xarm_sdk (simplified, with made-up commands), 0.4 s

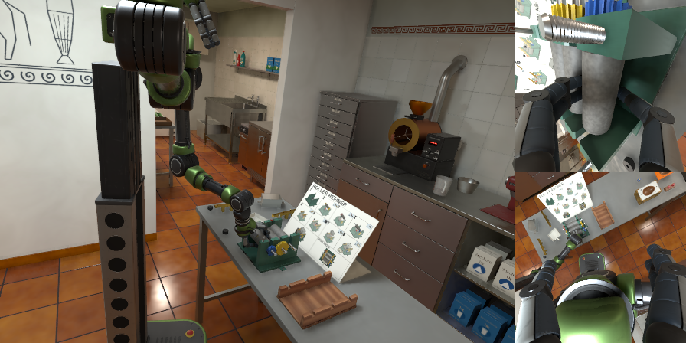R 179 -248 1694, 43 0 -90, -2 -100 -1, 126, tips 0 -75 146, 12 74 147, -12 74 147. L 440 3 927, 68 26 -69, -65 -24 -72, 45, tips 0 31 145, 12 -31 146, -12 -32 147. Base. Camera 163 -1134 1666, 18 92 -34, 98 -16 10
right.set_servo_cartesian([179.2, -247.5, 1694.5, -179.3, -25.6, -1.6])
right.set_gripper_position(850)
right.move_thumb(0.0, -74.9, 145.6)
right.move_index(11.5, 73.6, 146.7)
right.move_middle(-11.5, 73.6, 146.7)
left.set_servo_cartesian([439.7, 3.3, 927.0, -133.6, 0.4, -69.3])
left.set_gripper_position(307)
left.move_thumb(0.0, 31.1, 145.2)
left.move_index(11.5, -31.4, 146.3)
left.move_middle(-11.5, -31.5, 146.5)
base.move(0.0, 0.0, 0.0)

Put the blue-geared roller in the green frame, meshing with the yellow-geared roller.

right.set_servo_cartesian([179.7, -247.4, 1694.5, -179.3, -25.6, -1.6])
left.set_servo_cartesian([440.2, 3.8, 925.3, -134.1, 0.5, -69.2])
left.set_gripper_position(403)
left.move_thumb(0.0, 37.8, 145.0)
left.move_index(11.5, -39.3, 146.1)
left.move_middle(-11.5, -38.2, 146.4)
base.move(0.1, -0.1, 0.0)
